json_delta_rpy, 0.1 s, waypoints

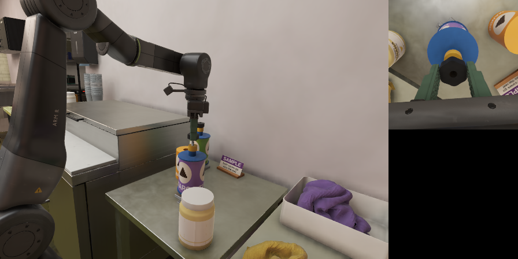R 527 -143 235, 0 1 -100, 87 50 1, 37. Base. Camera -89 -456 438, 86 43 -26, 46 -89 4

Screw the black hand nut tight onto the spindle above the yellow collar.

{"arm": {"position": {"x": 0.1, "y": 0.7, "z": -6.8}, "grip": 0.23}, "base": {"forward": -0.1, "left": 0.1, "turn_left": 0.0}}
